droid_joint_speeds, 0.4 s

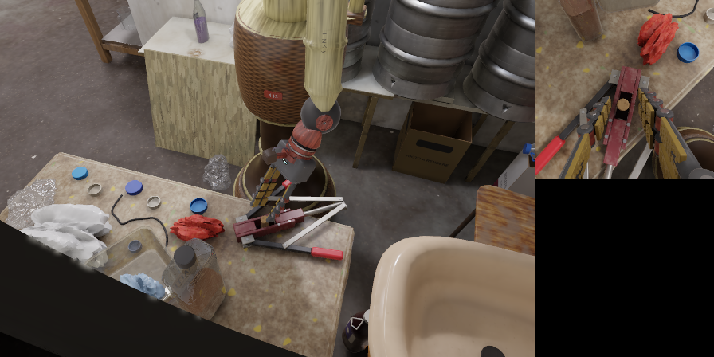R joints -23 33 38 94 -89 26 -32, 594 104 93, 37 -33 -87, -64 -77 1, 44. Torso joints 329. Camera 1034 259 802, -59 -20 -79, -30 95 -2

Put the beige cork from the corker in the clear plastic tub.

[0.02, 0.12, 0.07, -0.15, -0.09, 0.00, 0.09, 0.67, 0.000]
